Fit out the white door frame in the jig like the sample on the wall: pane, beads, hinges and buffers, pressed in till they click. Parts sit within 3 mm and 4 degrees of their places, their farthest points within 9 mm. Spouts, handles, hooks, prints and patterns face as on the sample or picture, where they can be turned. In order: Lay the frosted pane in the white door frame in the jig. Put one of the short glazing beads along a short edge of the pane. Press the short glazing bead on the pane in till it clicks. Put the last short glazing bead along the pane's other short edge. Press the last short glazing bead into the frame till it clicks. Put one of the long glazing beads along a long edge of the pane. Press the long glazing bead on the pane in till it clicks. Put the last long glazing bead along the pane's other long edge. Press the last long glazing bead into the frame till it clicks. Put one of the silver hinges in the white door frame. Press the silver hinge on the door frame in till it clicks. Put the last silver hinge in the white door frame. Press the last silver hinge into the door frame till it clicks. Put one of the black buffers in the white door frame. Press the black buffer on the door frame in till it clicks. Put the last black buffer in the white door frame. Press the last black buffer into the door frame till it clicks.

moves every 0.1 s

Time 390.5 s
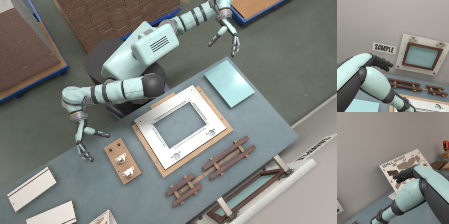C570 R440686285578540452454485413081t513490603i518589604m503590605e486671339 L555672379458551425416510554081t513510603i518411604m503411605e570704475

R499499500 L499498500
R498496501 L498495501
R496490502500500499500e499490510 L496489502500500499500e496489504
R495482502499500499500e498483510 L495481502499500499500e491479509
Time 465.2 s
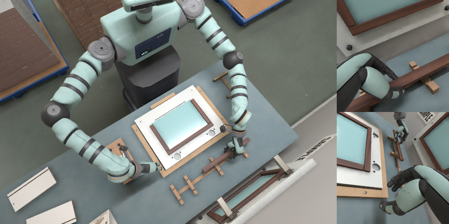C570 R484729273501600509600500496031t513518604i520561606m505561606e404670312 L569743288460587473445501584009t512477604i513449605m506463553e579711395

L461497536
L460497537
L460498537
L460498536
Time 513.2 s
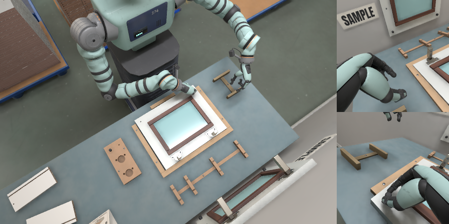C570 R534746373533584543580500440003t513528604i513549605m506537556e430733364 L581719362458587473446500584019t512483605i513439605m506463562e584709463

R499504501
R499502500
R499497500
hold
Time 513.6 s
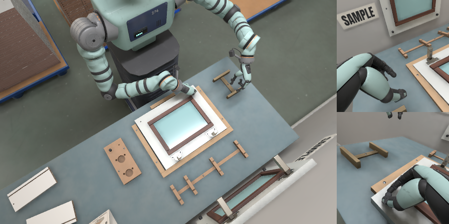C570 R534747373533584543580500440003t513528604i513549605m506537556e430733364 L581719362458587473446500584019t512483605i513439605m506463562e584709463

hold
hold
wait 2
R498497500
R498496500t499506499
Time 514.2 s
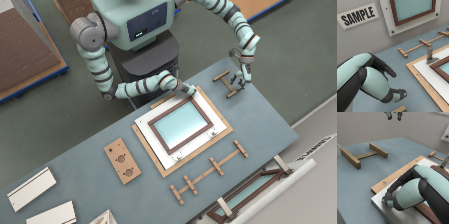C570 R534746373533584543580500440003t513528604i513549605m506537556e430733364 L581719362458587473446500584019t512483605i513439605m506463562e584709463

R499495500
R499495500
R499496501
hold
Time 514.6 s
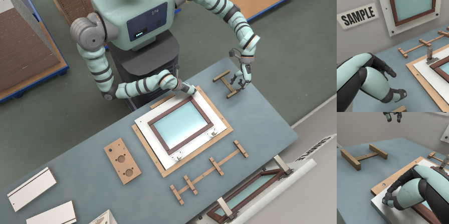C570 R534745373533584543580500440003t512528605i513550605m506537556e430733364 L581719362458587473446500584019t512483605i513439605m506463562e584709463

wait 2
R499499500
R499501499
R498502499
R498503500
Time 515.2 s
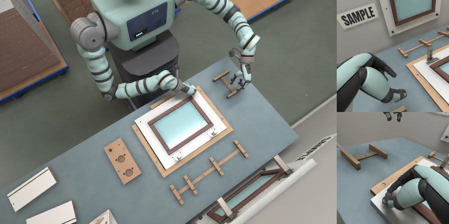C570 R534746373533584543580500440003t512528605i513550605m506537556e430733364 L581719362458587473446500584019t512483605i513439605m506463562e584709463

R499503500t502505499
R499502500
hold
hold
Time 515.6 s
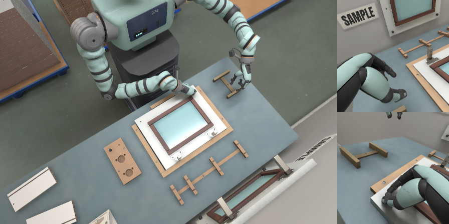C570 R534748373533584543580500440003t513528605i513550605m506537556e430733364 L581719362458587473446500584019t512483605i513439605m506463562e584709463

R499499500
hold
hold
Rt500503499i500498499
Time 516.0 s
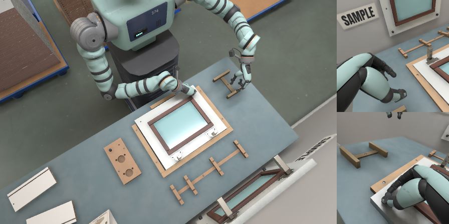C570 R534748373533584543580500440003t514528605i513550605m506537556e430733364 L581719362458587473446500584019t512483605i513439605m506463562e584709463

Rt499500500i500499500
Rt500499500i500501500
Rt500498500i500502500
Rt500498500i500502500
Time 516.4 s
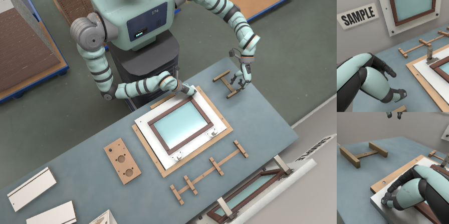C570 R534748373533584543580500440006t513526605i513551605m506537556e430733364 L581719362458587473446500584019t512483605i513439605m506463562e584709463

Rt500497500i500503500
Rt500495500i500505500m500500502
Rt500496500m500501503
Rt500498500m500501503
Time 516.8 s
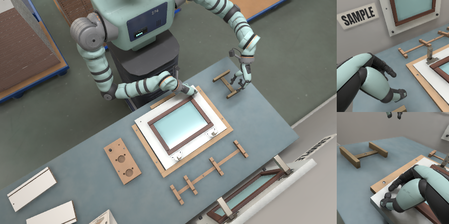C570 R534748373533584543580500440013t513522605i513556605m506537558e430733364 L581719362458587473446500584019t512483605i513439605m506463562e584709463

Rm499501503
R498497500
R499494501498500501500
R500491501494500504500m500500501e511497494
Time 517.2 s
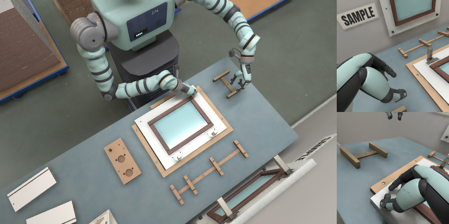C570 R534746373531586541580500440013t513521605i513557605m505538560e430733364 L581719362458587473446500584019t512483605i513439605m506463562e584709463

R502489500491500507500e518492486
R504490499489500509500m500500501e523488480
R506493498487500510500e528483476
R506497498486500510500e528482477
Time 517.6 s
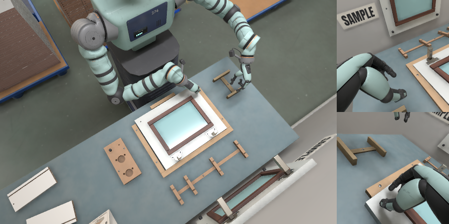C570 R536744372519595524580500440013t513522605i513557605m505538561e440728356 L581719362458587473446500584019t512483605i513439605m506463562e584709463

R505499498488500509500m500499501e525485486
R504501498491500507500
R502503499495499504500
R499506500m500500501
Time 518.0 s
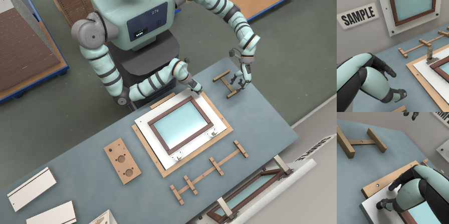C570 R538745371510599513580500441013t513522605i513557605m505537562e448724353 L581719362458587473446500584019t512483605i513439605m506463562e584709463

R498507500499500500500
R499508500
R499509500t498500500
R499510500
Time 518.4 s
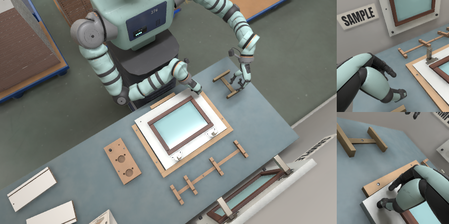C570 R537746371510599513580500441012t514523604i513557605m505537562e448724353 L580718363458587473446500584019t512483605i513439605m506463562e584709463

Rt498499500
hold
Rt498498500
Rt498498501
R500507499t497496501i499502500
R499504499t497495501
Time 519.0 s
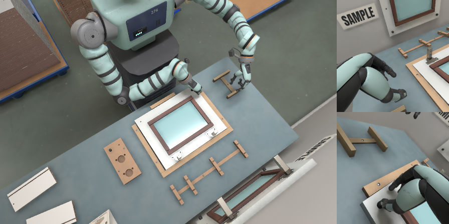C570 R538746371509599513580500441013t514522604i513558605m505537562e448724353 L580719363458587473446500584019t512483605i513439605m506463562e584709462

R498498499t497495501
R496490498500500499500i500501500
R490483494
R482481489501501498500t501501500e487498490
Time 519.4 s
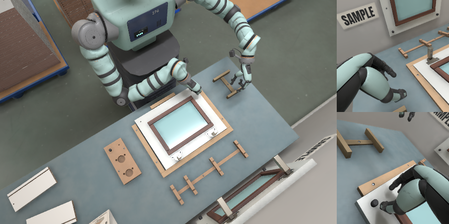C570 R535742368510599513580500440018t511518605i513559605m505537563e447725353 L581719362458587473446500584019t512483605i513439605m506463562e584709463

R473485482502501497500
R464492475503501497500
R458496470504501498500
R456497467504501498500
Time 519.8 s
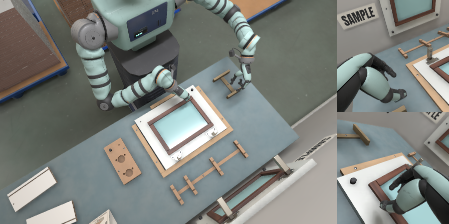C570 R519738357514597518579500439017t512519604i513559605m505537563e430724346 L581719362458587473446500584019t512483605i513439605m506463562e584709463

R455498467504501497500
R454499467504501497500
R454499467504501497500
R455498467503501497500
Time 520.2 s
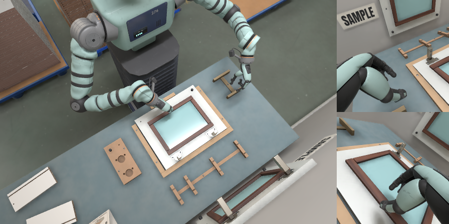C570 R499738342520595524578499438017t512519604i513559605m505537563e403717342 L580719362458587473446500584019t512483605i513439605m506463562e584709463

R455498467503501497500
R455499467504501497500
R455499467504501497500
R455499468504501497500
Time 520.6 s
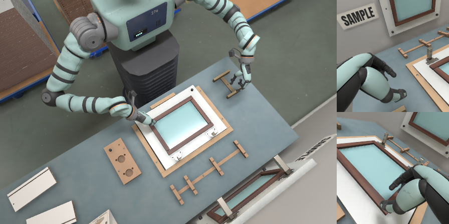C570 R479738327524592529578499437017t512519604i513559605m505537563e380702343 L580719362458587473446500584019t512483605i513439605m506463562e584709463

R455499468504501498500
R455499467503501498500
R456498467503501497500e478472510
R456498468504502497500e484483511
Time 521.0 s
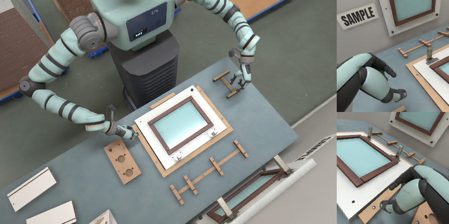C570 R460737312529589534576500435017t512519604i513559605m505537563e367686347 L580719362458587473446500584019t512483605i513439605m506463562e584709463

R455499468504501497500e488491511
R455499468503501497500e493499509
R457498469503501497500
R458500470504501498500
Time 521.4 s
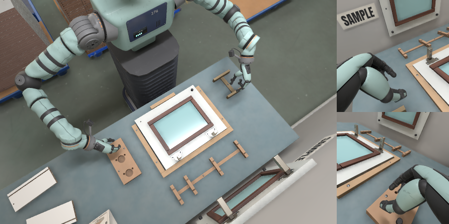C570 R440737297534586538575500434017t512519604i513559605m505537563e363685351 L580719362458587473446500584019t512483605i513439605m506463562e584709463

R464502474503500498500
R472504481502500498500
R481505488
R491504494501500500500
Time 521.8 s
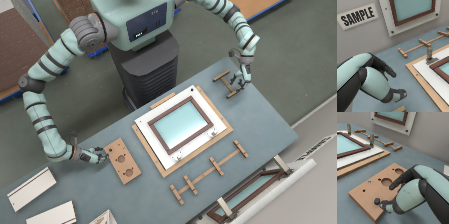C570 R429739289537584541575499433017t512519604i513559605m505537563e365688351 L580719362458587473446500584019t512483605i513439605m506463562e584709462

R497502499
hold
hold
R500499501
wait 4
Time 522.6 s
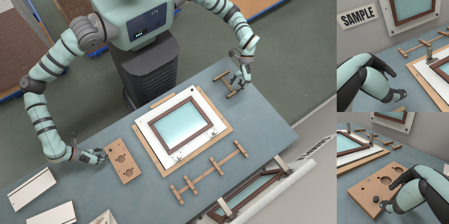C570 R428740289537583541575500433017t512519604i513559605m505537563e365689350 L580719362458587473446500584019t512483605i513439605m506463562e584709462

R501498502
R502498502
hold
hold
hold
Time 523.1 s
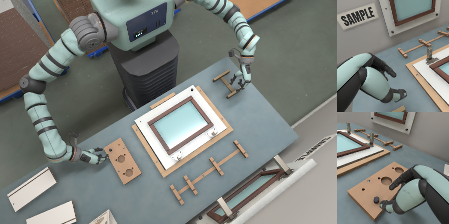C570 R429740289537584541575500433017t512519604i513559605m505537563e365689350 L580719362458587473446500584019t512483605i513439605m506463562e584709462

R501501503
R503504505
R505508507
R507511509
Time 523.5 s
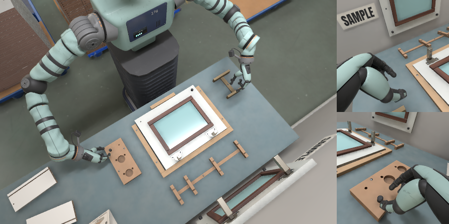C570 R430743291537583541575500433017t512519604i513559605m505537563e366690351 L580719362458587473446500584019t512483605i513439605m506463562e584709463

R507512509499501500500
R505511507t501503500i500497500
R503508505t501505500i500495500
R501504503
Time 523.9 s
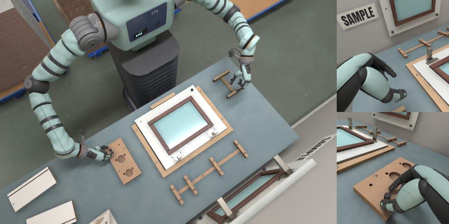C570 R433748293537584540574499433012t513522604i513556605m505537563e366694353 L580719362458587473446500584019t512483605i513439605m506463562e584709462

R500501501t500505500i500495500
R500500501t500504500i500495500
Rt499504500i500495500
Rt500504500i501495500
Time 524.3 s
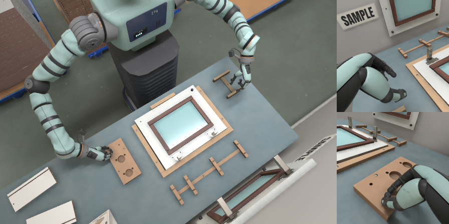C570 R433748293537584540574500433005t513526605i513551606m505537563e366694353 L580719362458587473446500584019t512483605i513439605m506463562e584709462

Rt500505500i501495500
Rt500502499i501498499
Rt500505498i501494498m500500499
Rt500509497i501490496m500500497
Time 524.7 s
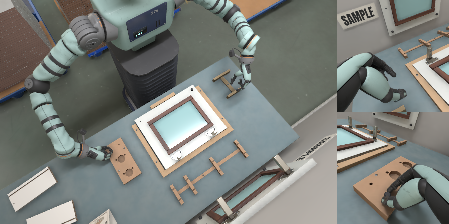C570 R433748293537584540574500433004t513527604i514549605m505537562e366694353 L580719362458587473446500584019t512483605i513439605m506463562e584709462

Rt500506498i500494498
Rt500504499i500496499m500500497
R500498501m500500497
R500496501
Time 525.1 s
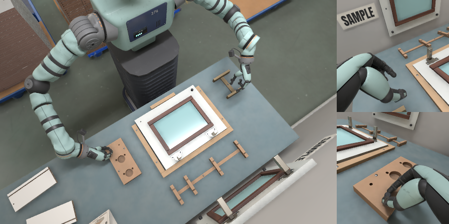C570 R433748293537584540574500433004t513527604i513549606m505537558e366694353 L580719362458587473446500584019t512483605i513439605m506463562e584709462

R500494501i501495498m500500498
R500491502
R502488503
R507488508500499500500
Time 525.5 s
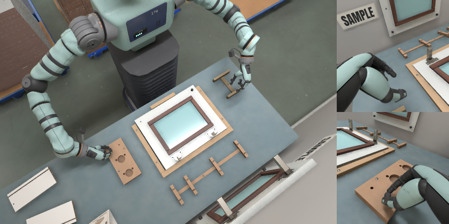C570 R433744294537584540574500433004t513527604i513549605m505537557e365692353 L580719362458587473446500584019t512483605i513439605m506463562e584709462

R513489514500498500500
R521491521500496500500t501505499m500500499
R527494528500495500500t501506498i501494498
R532496534500495500500t501508498i501493498m500500498
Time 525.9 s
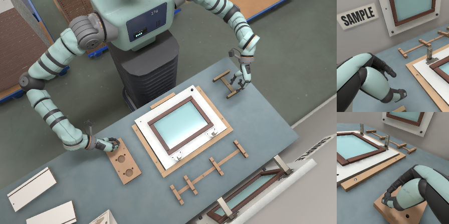C570 R442742302534584542578500437004t513527604i513549605m505537556e364690353 L580719362458587473446500584019t512483605i513439605m506463562e584709462

R535497537500495500500t501509498i501492498m500500498
R536498537500494500500t501509497i501491497m500500498
R536499536500494500500t501510497i502490496m500500498
R532501532500495499500
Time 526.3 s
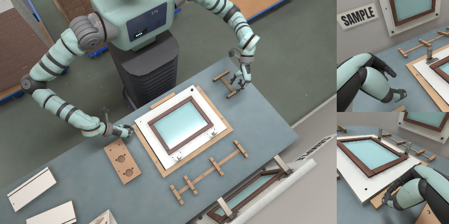C570 R459742320530584545583500444003t513528604i514549605m505537554e365690351 L580719362458587473446500584019t512483605i513439605m506463562e584709462

R526503528501496499500
R519504521
R513504514500499500500t501509497i500492497m500500499
R508504509t501507498i500493498
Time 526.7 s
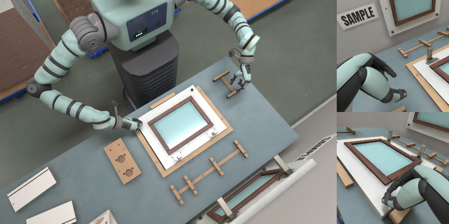C570 R467744328528584546585501447003t513528604i513549605m505537553e368694350 L580719362458587473446500584019t512483605i513439605m506463562e584709462

R504503505t501504499i500496499m500501500
Rm500500502
hold
Rm500499502
hold
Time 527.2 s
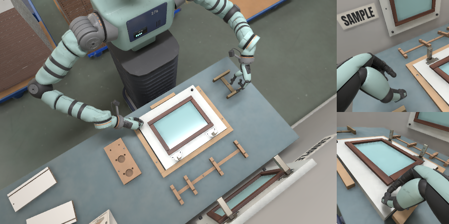C570 R467745329528584546585500447003t514527604i513549605m505537555e369695350 L580719362458587473446500584019t512483605i513439605m506463562e584709463

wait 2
R500499501
R500500501
R500501501
R500502501
R500503501
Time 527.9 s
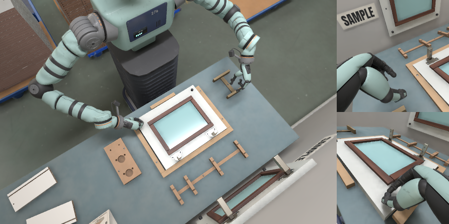C570 R468746329528584546585500447003t514527604i513549605m505537555e369696350 L580719362458587473446500584019t512483605i513439605m506463562e584709462

R499503501
R499502501
R500501501
R500500501
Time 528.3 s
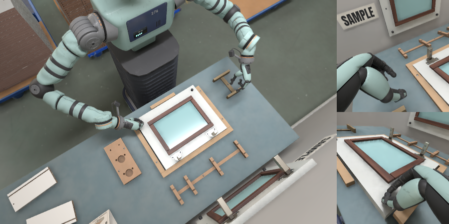C570 R468748329528584546585500447003t514527604i513549605m505537555e370697350 L580719362458587473446500584019t512483605i513439605m506463562e584709462

hold
hold
Rt500502499i500498499
Rt500499500i500499500
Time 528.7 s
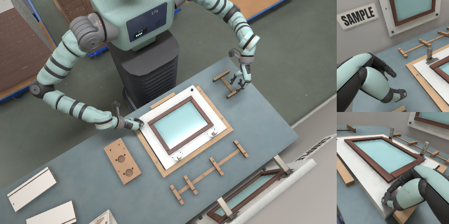C570 R468748329528584546585500447004t513527604i513550605m505537555e370697350 L580719362458587473446500584019t512483605i513439605m506463562e584709463

Ri500501500
Rt500498500i500502500
Rt500498500i500502500
Rt500497500i499503500
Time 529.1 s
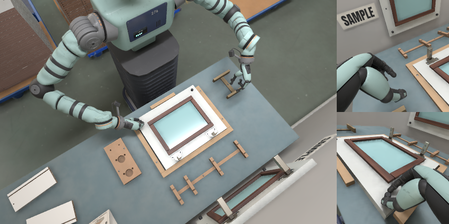C570 R468748329528584546585500447007t513525604i513551605m505537555e370697350 L580719362458587473446500584019t512483605i513439605m506463562e584709462

Rt500497500i500505500m500500502
Ri500505500m500498503
Rm500498504
Rm500499503
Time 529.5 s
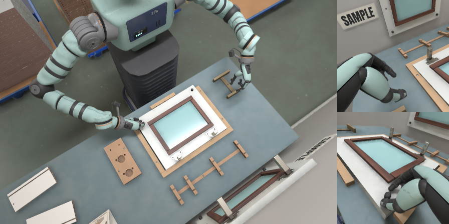C570 R468748329528584546585500447011t513523604i513557605m505535559e370697350 L580719362458587473446500584019t512483605i513439605m506463562e584709462

R499497501499500500500
R500494501497500501500m500500502
R501491501494500503500m500500502
R502488501491500506500
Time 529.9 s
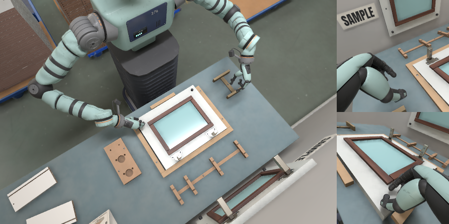C570 R468746329525588540585500447011t513522604i513557605m505535561e369696350 L580719362458587473446500584019t512483605i513439605m506463562e584709462

R504489501489500508500m500501501
R507493500486499509500
R508496499485499508500m500501501
R508498499487500508500
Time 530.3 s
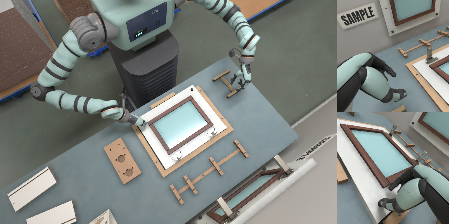C570 R470744328513597521585500447012t513522604i513557605m505536562e372696347 L580719362458587473446500584019t512483605i513439605m506463562e584709462

R506500500490500506500
R503503500494500503500
R501506500497500501500
R499508501
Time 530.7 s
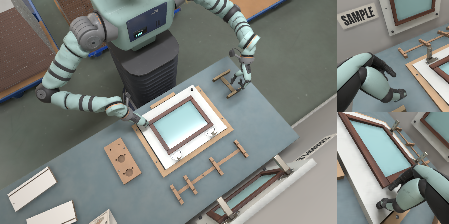C570 R472746327509599513585499447012t513523604i513557605m505536562e375700346 L580719362458587473446500584019t512483605i513439605m506463562e584709462

R499508502t500499500
R499509501
R500509500
R500509500t500497502
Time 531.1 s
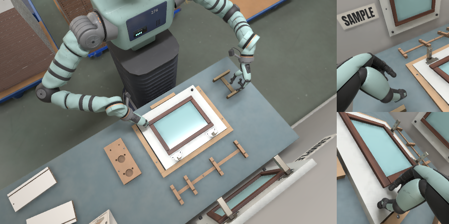C570 R471746327508599513585500447011t513523603i513557605m505536562e375700346 L580719363458587473446500584019t512483605i513439605m506463562e584709462

hold
hold
Rt499496502
R499508501t499489502i499506500 Lt500505500i500494500
R499504501t499481501i499512500 Lt500511500i500489500
